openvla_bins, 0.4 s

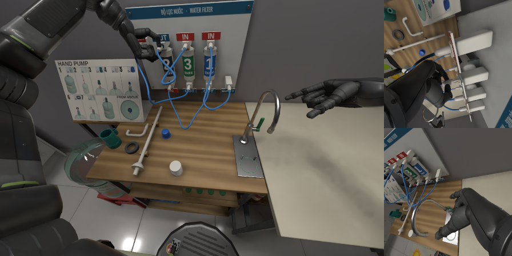R 293 -64 349, -82 39 41, 16 -54 83, 72, tips 15 -12 123, 15 106 124, 6 44 74, -10 40 66, -21 39 60. L -109 -288 470, 92 -4 39, 25 -71 -66, 1, tips 15 -35 106, 19 -58 109, 7 -45 63, -10 -43 56, -22 -42 51. Base. Head 18 39. Camera 482, -6 -66 -75

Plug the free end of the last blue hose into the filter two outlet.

128 128 128 128 128 128 190 128 128 128 128 128 128 128 128 128 128 128 128 128 128 128 128 125 130 128 128 128 0 128 128 128 128 128 128 128 128 128 128 128 128 128 128 128 128 128 128 128 128
